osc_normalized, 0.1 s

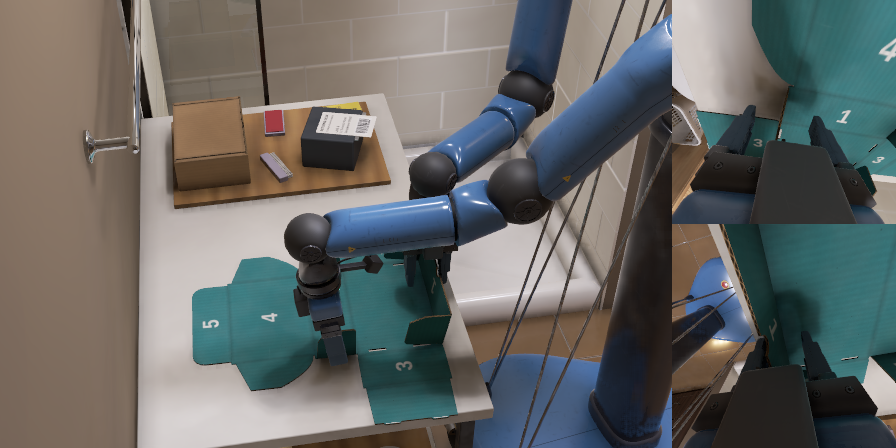R 384 5 885, 2 0 -100, 98 -18 2, 48. L 585 109 896, -14 3 -99, -17 -98 0, 78. Base. Camera 867 1162 2057, -20 -74 -64, -96 29 -3

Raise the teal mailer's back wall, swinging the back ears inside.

[0.003, 0.001, 0.001, 0.000, 0.000, 0.000, 0.06, 0.010, -0.003, 0.001, 0.000, 0.000, 0.000, -0.57, 0.000, 0.000, 0.000]
